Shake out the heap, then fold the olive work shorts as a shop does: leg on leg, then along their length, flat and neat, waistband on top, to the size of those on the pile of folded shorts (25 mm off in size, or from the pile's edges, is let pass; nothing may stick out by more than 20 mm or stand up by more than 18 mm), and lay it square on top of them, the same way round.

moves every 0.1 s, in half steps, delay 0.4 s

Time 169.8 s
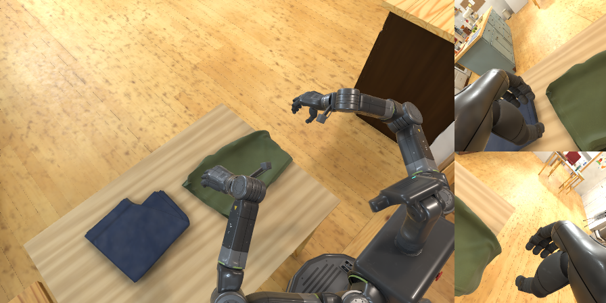C557 R566745446490599510430486570045t515517625i521577625m504577625r488577622l472579609e657738435 L489745372489599510571515431040t515481624i521426625m504425625r487425622l473423610e497731278

B492482524
B489472537
B486463550
B483456560
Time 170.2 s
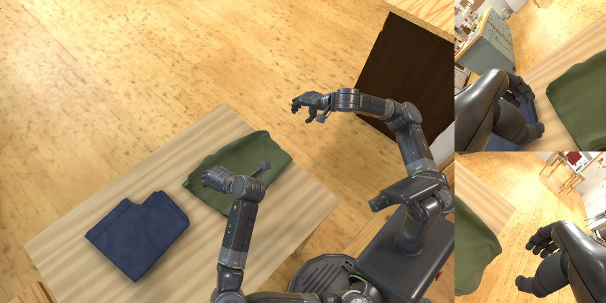C557 R564745444490599509428486568045t515517625i521577625m504577625r488577622l472579609e657738436 L489745370489599510572514432040t515481624i521426625m504425625r487425622l473423610e498731277

B480450568
B479446574
B479443579
B479441580
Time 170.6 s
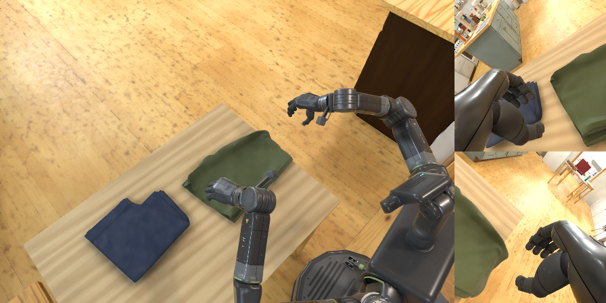C557 R560745441489599508420486559045t515517625i521577625m504577625r488577622l472579609e652738444 L495745357488599508580515442040t515481624i521426625m504425625r487425622l473423610e517731266

B479442578
B479444575
B481449569
B483456561
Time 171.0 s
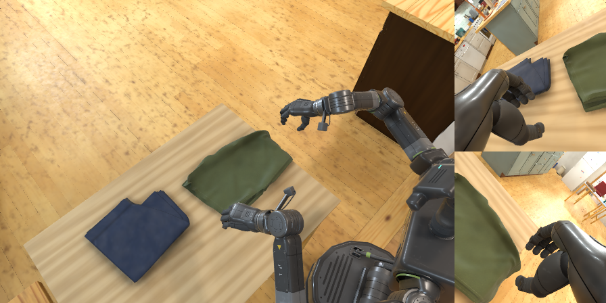C557 R554745432487599505409486540045t515517625i521577625m504577625r488577622l472579609e642738456 L508744336486599505591515461040t515481624i521426625m504425625r487425622l473423610e550731252

B485462552
B488471540
B492480527
B495489515
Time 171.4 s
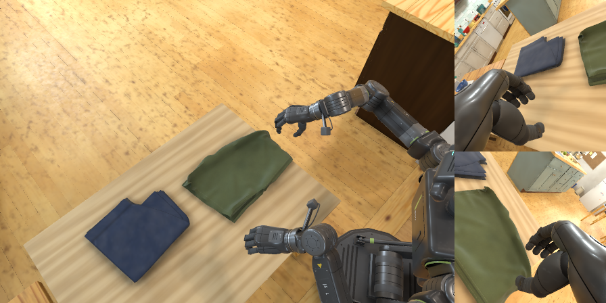C557 R550745424486599502403486520045t515517625i521577625m504577625r488577622l472579609e631738465 L525744320485599502597515480040t515481624i521426625m504425625r487425622l473423610e582731246

B498495507
B500493507
B500485514
B499476522
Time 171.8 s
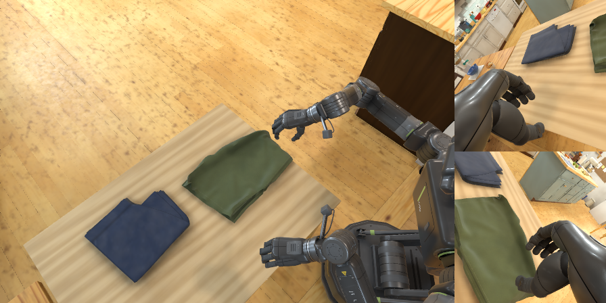C557 R548745420486599501402486512045t515517625i521577625m504577625r488577622l472579609e626738468 L533745315485599501598515489040t515481624i521426625m504425625r487425622l473423610e597731245

B499468529
B499461536
B500454543
B500448549
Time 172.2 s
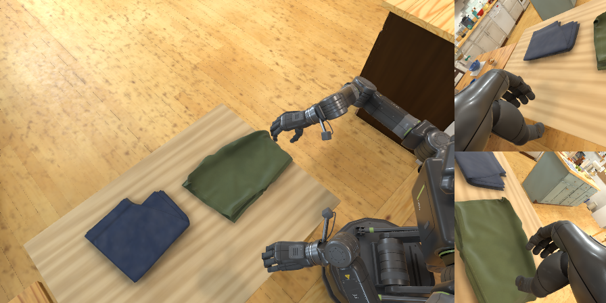C557 R546745419486599501401486508045t515517625i521577625m504577625r488577622l472579609e623738471 L535745313486599501599514493040t515481624i521426625m504425625r487425622l473423610e601731247

B501442554
B500438558
B501433562
B501431565
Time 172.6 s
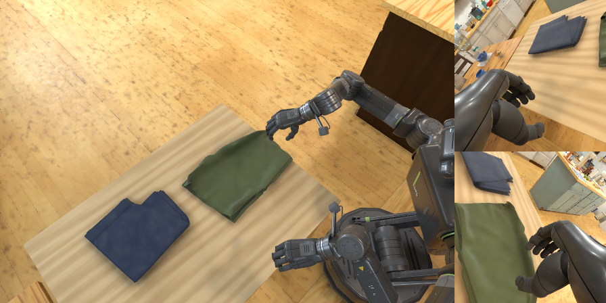C557 R540745420486599499401486494045t515517625i521577625m504577625r488577622l472579609e611738480 L544745314486599499599514507040t515481624i521426625m504425625r487425622l473423610e616731256

B501428567
B501427569
B501427568
B501427568
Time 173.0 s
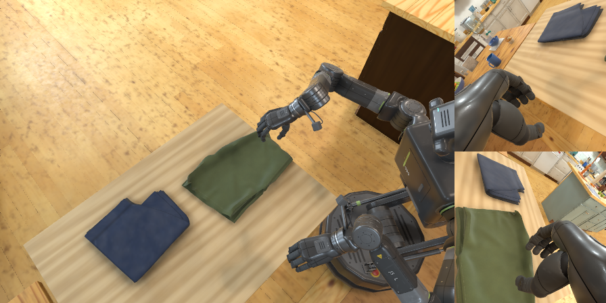C557 R533745420486599497403486479045t515517625i521577625m504577625r488577622l472579609e591738491 L553744315486599496596515522040t515481624i521426625m504425625r487425622l473423610e636731271

B501428567
B501431564
B501433563
B501438559
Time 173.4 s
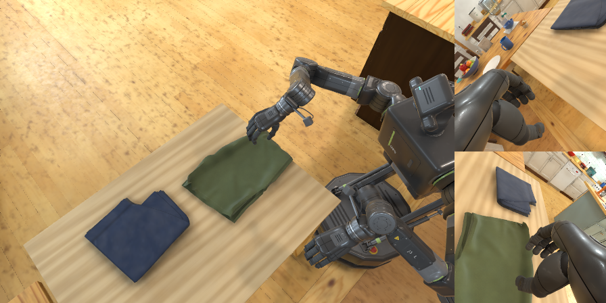C557 R524745418488599494410486460045t515517625i521577625m504577625r488577622l472579609e567738499 L565745319487599494590515541040t515481624i521426625m504425625r487425622l473423610e655731293

B501443553
B500448549
B499454543
B499461536
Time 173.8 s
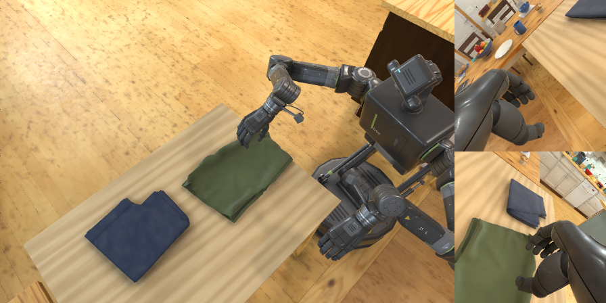C557 R517745415489599492418486444045t515517625i521577625m504577625r488577622l472579609e544738502 L574744325488599491581515556040t515481624i521426625m504425625r487425622l473423610e668731315

B500468529
B500476522
B500484515
B499492508
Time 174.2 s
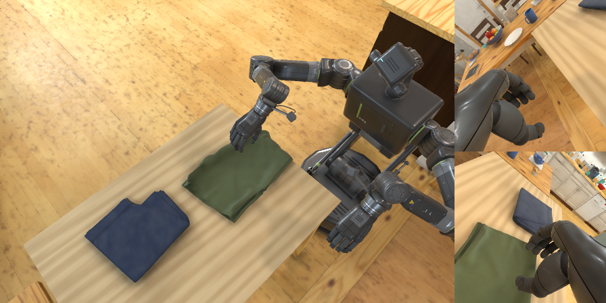C557 R512745412490599491426486434045t515517625i521577625m504577625r488577622l472579609e527738502 L580745330490599490573515566040t515481624i521426625m504425625r487425622l473423610e675731332

B497495502
B492489500
B485478500
B478467501
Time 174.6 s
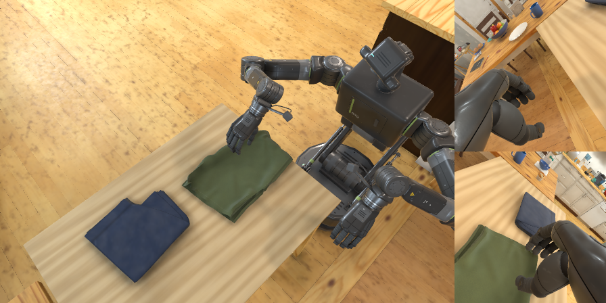C557 R510745410491599490429486431045t515517625i521577625m504577625r488577622l472579609e521738501 L582745332490599489570514570040t515481624i521426625m504425625r487425622l473423610e676731339

B472458500
B467451501
B465448501
B463446501
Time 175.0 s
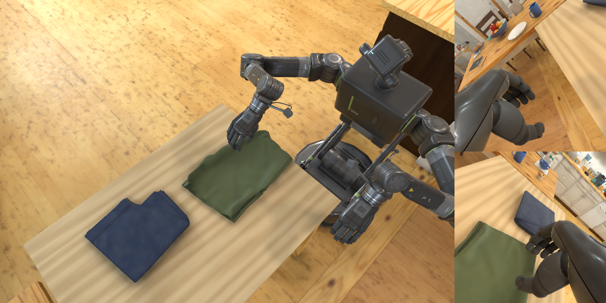C557 R509745419490599491430486430045t515517625i521577625m504577625r488577622l472579609e520738511 L582745341490599490570514570040t515481624i521426625m504425625r487425622l473423610e675731348

B463446501
B465448501
B469454501
B473460500
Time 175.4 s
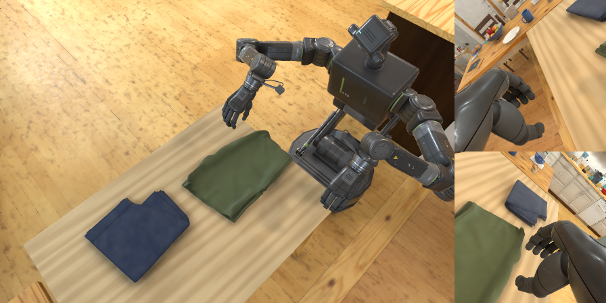C557 R505745445490599490430486430045t515517625i521577625m504577625r488577622l472579609e516738536 L577744367490599489570515570040t515481624i521426625m504425625r487425622l473423610e671731374

B479469500
B486479500
B494490501
hold
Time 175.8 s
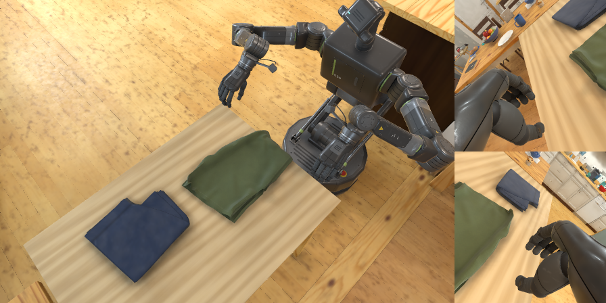C557 R501745469491599490430486430045t515517625i521577625m504577625r488577622l472579609e512738559 L574744391490599489570515570040t515481624i521426625m504425625r487425622l473423610e668731398

hold
hold
hold
hold
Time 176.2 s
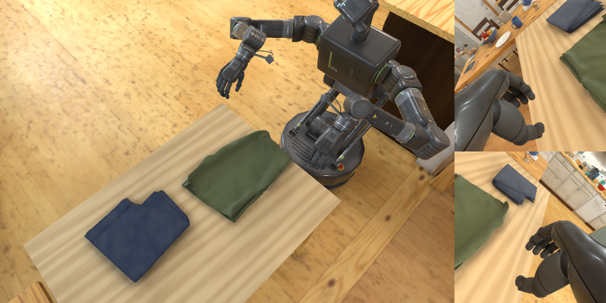C557 R500745474491599490430486430045t515517625i521577625m504577625r488577622l472579609e510738565 L573745397490599489570515570040t515481624i521426625m504425625r487425622l473423610e667731404

hold
hold
hold
R503500501 L501500502
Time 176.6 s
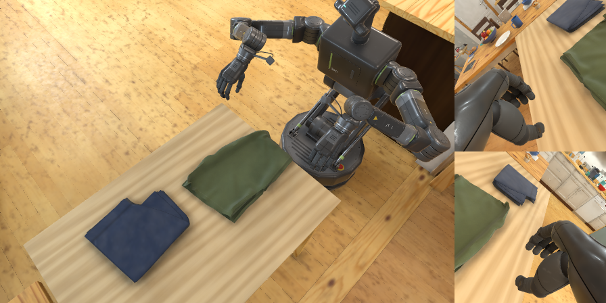C557 R500745474490599490430486430045t515517625i521577625m504577625r488577622l472579609e510738565 L573744397490599489570515570040t515481624i521426625m504425625r487425622l473423610e667731404

Re504496502 Le501496502
R501500502e506490506 L501500502e505488504
Re509482511 Le508482507
Re510482510 Le509480508
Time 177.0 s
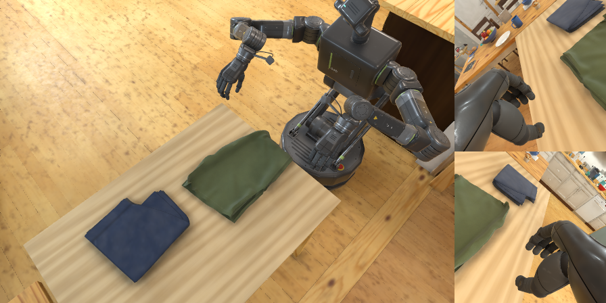C557 R500745474490599490430486430045t515517625i521577625m504577625r488577622l472579609e510738565 L573745397490599489570515570040t515481624i521426625m504425625r487425622l473423610e667731404

Re511478512 Le510476510
Re512474514 Le510474510
Re512474514 Le510474510
Re514474513 Le509472511
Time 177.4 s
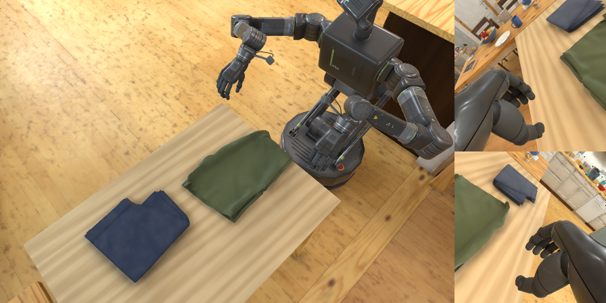C557 R500745474490599490430486430045t515517625i521577625m504577625r488577622l472579609e512734567 L573745397490599489570515570040t515481624i521426625m504425625r487425622l473423610e668728406

Re514472513 Le510470513
Re514470513 Le509468511
Re512472509 Le508470509
R501498502e511476507 L501498502e505476509
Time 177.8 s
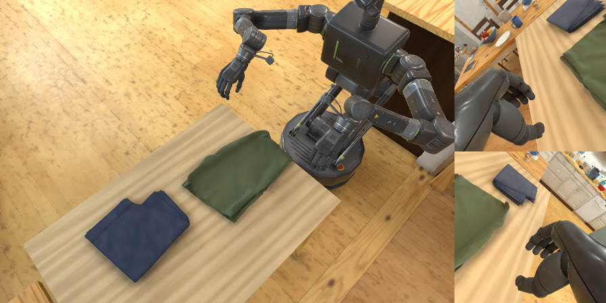C557 R500745474490599490430486430045t515517625i521577625m504577625r488577622l472579609e515729570 L573745397490599489570514570040t515481624i521426625m504425625r487425622l473423610e671722408

Re508478507 L501496502e504480507
R503494501e507482505 Le504482507
Re505490504 L504496502
R501494502
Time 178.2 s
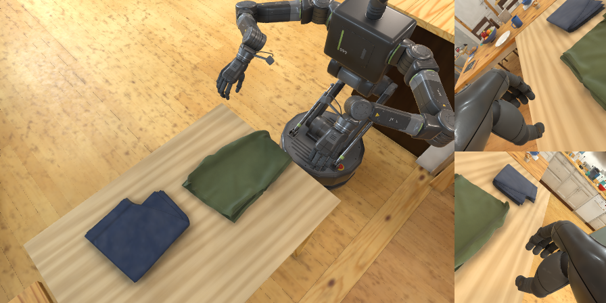C557 R500745474490599490430486430045t515517625i521577625m504577625r488577622l472579609e517723572 L573745397490599489570514570040t515481624i521426625m504425625r487425622l473423610e672716410

hold
hold
hold
L501496502
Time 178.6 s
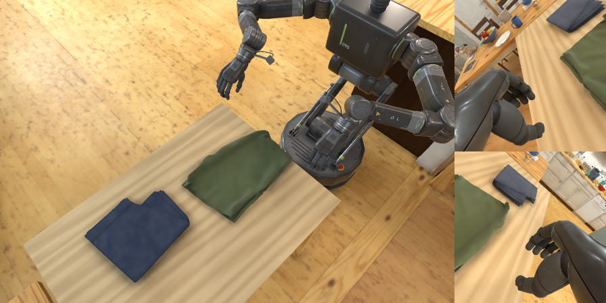C557 R500745474490599490430486430045t515517625i521577625m504577625r488577622l472579609e518720573 L573745397490599489570514570040t515481624i521426625m504425625r487425622l473423610e673713411

hold
R504498502t500498500i500502500m500502500r500502500l500502500 L502498503t500503500i500497500m500497500r500497500l500497500
R515506505494500501500t500492500i500508500m500508500r500508500l500508500 L504506516499502505500t500508500i500491500m500492500r500492500l500493500
R529518506489498504500t500487500i500513500m500513500r500513500l500512499 L508518530497502511500t500514500i500486500m500486500r500486500l500489500
R543530510482498505500t500483500i500517500m500516500r500517500l500514497 L511530547496504516500t500517500i500483500m500484500r500483500l500488498
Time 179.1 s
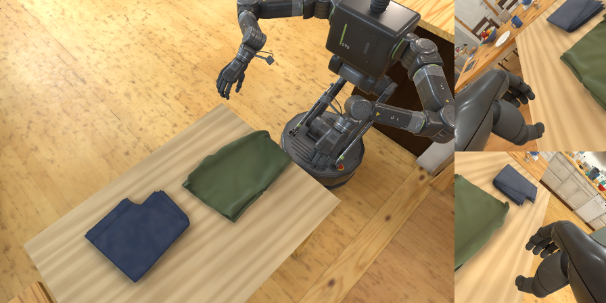C557 R500745474490599490430486430045t515517625i521577625m504577625r488577622l472579609e518720573 L573745397490599489570515570040t515481624i521426625m504425625r487425622l473423610e673713411

R551536512481498506500t500484500i500515500m500515500r500515500l500512496 L512536553496506521500t500518500i500485500m500483500r500484500l500488496
R554540513478498506500l500508497 L512542558494506522500i500489500r500489500l500490496
R554542510478498506500 L511542556494506522500l499490496
R553544511478498506500 L511544556494506522500
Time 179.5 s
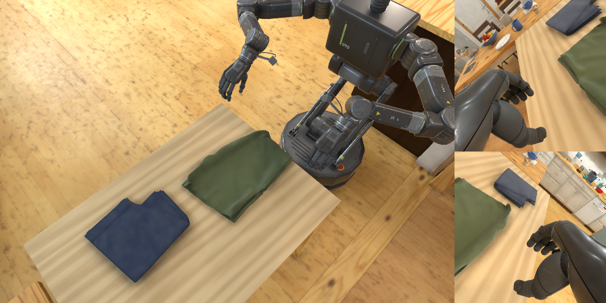C557 R505748475488598483431480431070t515505625i521590626m504590626r488590622l472591608e519724578 L574748402483598488569520569066t515494625i521412625m504412625r487411622l472411609e677716411

R553544511479498507500 L512544553497506523500
R551544512479498507500 L511546556495506524500e522540510
R550546511477498508500 L512546553492504523500e518542511
R550548511476496511500 L512548553490506522500
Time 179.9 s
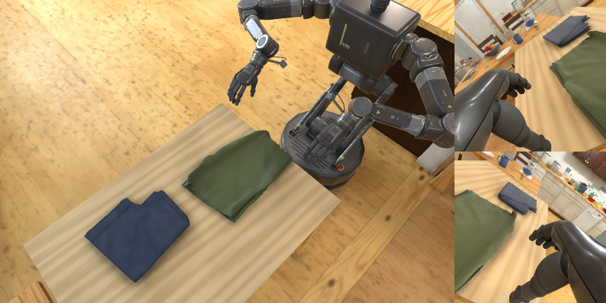C557 R515757477484593468433466434090t515494625i521599626m504599626r488599622l472599605e521732585 L575757413468593484568534565090t515506625i521401625m504401625r487400622l472401605e683724412

R551550512476494514500e525548527 L511550551488506523500
R551550512476494514500 L511550551487506526500
R550550511476494514500 L509550552487506526500
R548552507476494514500 L510552550487506526500
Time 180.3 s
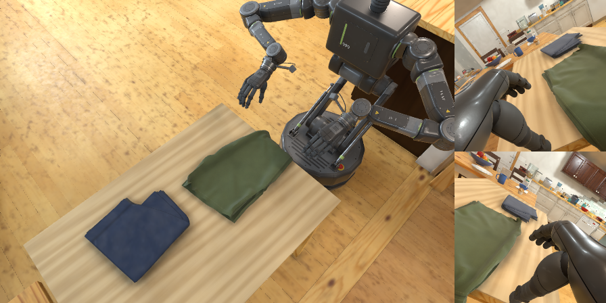C557 R525767478479586453437452440090t515494625i521599626m504599626r488600622l472599605e525741591 L577767424453586482564548560090t515506625i521401625m504401625r487400622l472400605e688733414

R543550507474494515500 L508552546487506526500
R538552506477494516500e536550514 L506552538486506524500e504554528
R534552504477494516500e534544508 L504550535484504525500e500548528
R531552501478496517500e533544502 L503550530483504523500e495546528
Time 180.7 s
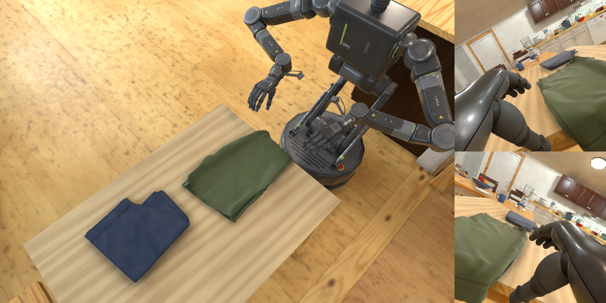C557 R535777480473574439444436447090t515494625i521599626m504599626r488600622l472599605e531752596 L578777434438575477556564553090t515506625i521401625m504401625r487400622l472400605e690746419

R529550502478496517500 L502550529485506522500
R526550501479496516500 L500552525484506521500
R522548499479496516500 L500550525484504521500
R520550498480494518500 L500550521484504521500
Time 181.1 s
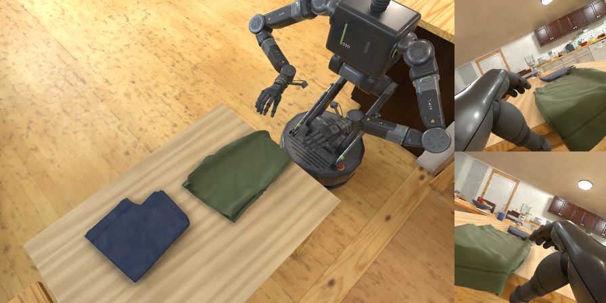C557 R542787480468560427454423456090t515494625i521599626m504599626r488600622l472599605e539762598 L579787441425560472546577544090t515506625i521401625m504401625r487400622l472400605e691757425

R518550499482494517500 L500548516484504521500
R513540499485496513500 L498540513487504517500
R510528497487498510500 L499528510491502512500
R503514498 L500514504495502507500
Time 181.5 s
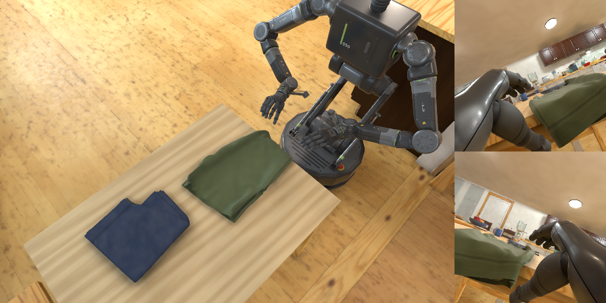C557 R547798480464543417467411468090t515494625i521599626m504599626r488600622l472599605e545770596 L579798446415543469534589532090t515506625i521401625m504401625r487400622l472400605e688766431

hold
L500500500
hold
hold
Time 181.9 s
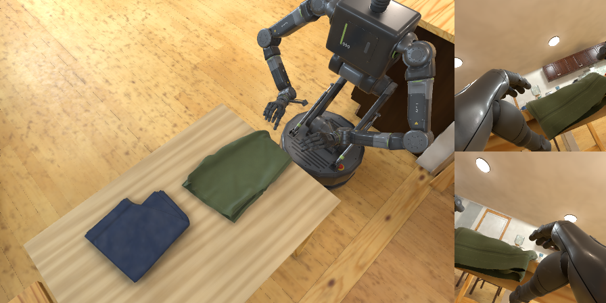C557 R549803479463534414473407475090t515494625i521599626m504599626r488600622l472599605e548774592 L578803448412535468527593526090t515506625i521401625m504401625r487400622l472400605e685771435

hold
hold
R499498498 L498500497
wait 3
R498500497496500505500t500497499i500504500m500504500r500504500l500503498 L497502499496500505500t500503500i500497500m500497500r500497500l500498499
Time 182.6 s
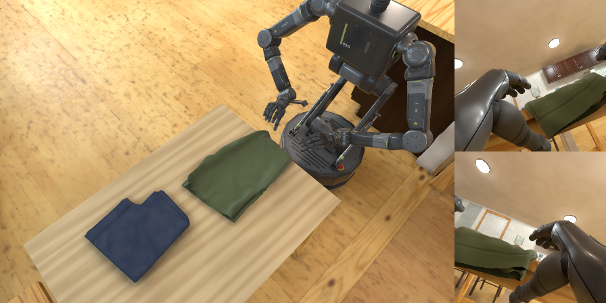C557 R548803479463535414473407474090t515494625i521599626m504599626r488600622l472599605e548774592 L578804448412534468527593526090t515506625i521401625m504401625r487400622l472400605e685771435

R494502494492500509500t500494499i500507499m500507500r500507500l500505497 L494506497491500508500t500506498i500494499m500493500r500493500l500495497
R492504491487500514500 L488512495488500511500i500494499
R490504487484500516500 L484514493486500515500t500503499e462516515
R488504484484498516500 L481514490485500518500
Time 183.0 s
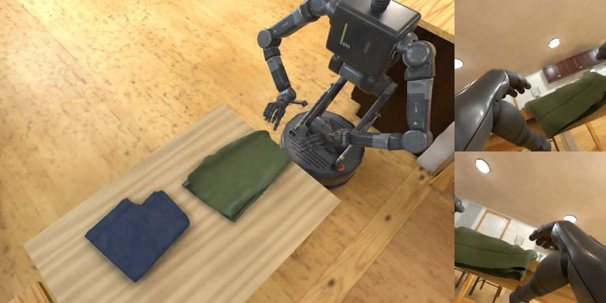C557 R548803479463534413474407475092t515494625i521600626m504600626r488600622l472600605e548774591 L578804447411533468526593525091t515507624i521400625m504400625r487400622l472400605e684771435

R487504482483500519500 L478512490483500519500
R485504481483500519500 L476512491483500519500
R485504478484500516500 L476510491484500516500
R484502477486500515500 L477508488486498515500
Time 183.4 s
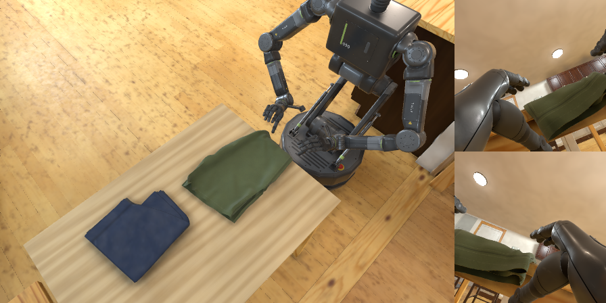C557 R546804476460519410485402486096t515488623i521604625m504606626r488606622l472602604e550777586 L574806446408519465514598514096t515512623i521394624m504394625r487393622l472397603e678774438

R486504476487500514500 L474506487486498515500
R484502472488500511500 L472504488488500511500
R484502468490500510500 L470504487490500510500
R485500465492500509500 L469504486492500509500
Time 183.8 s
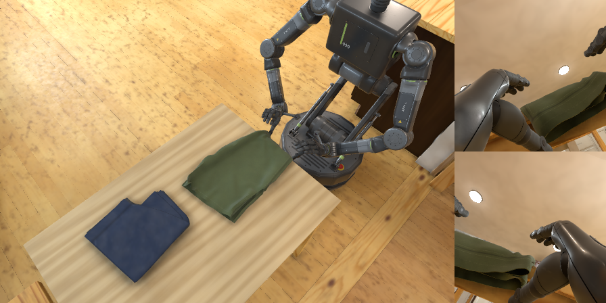C557 R543804472459505409496400496096t515488623i521604625m504606626r488607622l472602604e552779576 L570808444407505463504600504096t515512623i521394624m504394625r487393622l472397603e669778443

R483500466495502507500 L469502486494500506500
R483500466496502505500 L468498484497500502500
R483500466 L467498487498500501500
R486498471 L472498488
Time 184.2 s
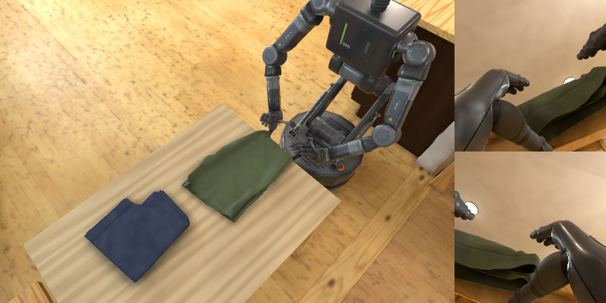C557 R540805466459495409504400504096t515488623i521604625m504606626r488607622l472602604e555781565 L563809441407495464496600496096t515512623i521394624m504394625r487393622l472397603e658780449

R488498479500500500500 L480498493498498501500
L491498496
R501498497
R503498501
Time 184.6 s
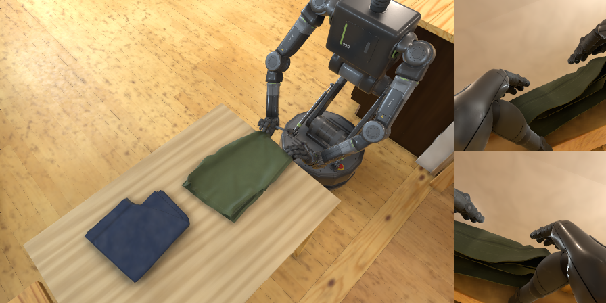C557 R536805459459492409506400506096t515488623i521604625m504606626r488607622l472602604e558781556 L557809438407492464494600494096t515512623i521394624m504394625r487393622l472397603e650780454

hold
hold
R498498497 L494498497
R495498491 L490498494
R493496488 L486496492
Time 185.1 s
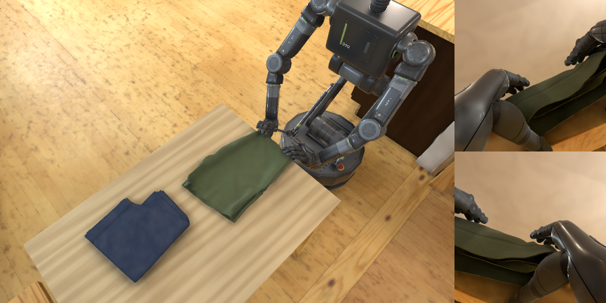C557 R535805457459492409506400506096t515488623i521604625m504606626r488607622l472602604e558781554 L556809437407492463494600494096t515512623i521394624m504394625r487393622l472397603e648780455

R494498490 L491496492
R492496491 L493494495
R493494492 L498494497
R495490496 L503490498
